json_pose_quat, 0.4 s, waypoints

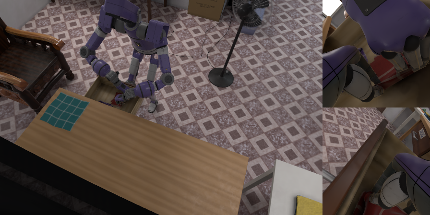R 370 38 703, 9 0 -100, 0 100 0, 0, tips 15 39 124, 16 54 125, 6 45 65, -10 42 58. L 460 39 703, 9 1 -100, -1 100 1, 0, tips 15 -40 124, 17 -55 125, 7 -44 65, -10 -42 57. Base. Camera 1194 678 2184, -48 -19 -86, -39 92 1
{"right": {"position": [0.370, 0.038, 0.703], "rotation": [0.044, -0.001, 0.999, 0.001], "gripper": 0.000, "thumb": [0.015, 0.039, 0.124], "index": [0.016, 0.054, 0.125], "middle": [0.006, 0.045, 0.065], "ring": [-0.010, 0.042, 0.058]}, "left": {"position": [0.460, 0.039, 0.703], "rotation": [0.044, -0.004, 0.999, 0.003], "gripper": 0.000, "thumb": [0.015, -0.040, 0.124], "index": [0.017, -0.055, 0.125], "middle": [0.007, -0.044, 0.065], "ring": [-0.010, -0.042, 0.057]}, "base": [0.000, 0.000, 0.000]}

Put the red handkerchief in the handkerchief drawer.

{"right": {"position": [0.374, 0.070, 0.694], "thumb": [0.015, 0.045, 0.122], "index": [0.017, 0.048, 0.123], "middle": [0.006, 0.045, 0.064]}, "left": {"position": [0.464, 0.070, 0.694], "thumb": [0.015, -0.043, 0.122], "index": [0.017, -0.052, 0.124], "ring": [-0.010, -0.042, 0.058]}}
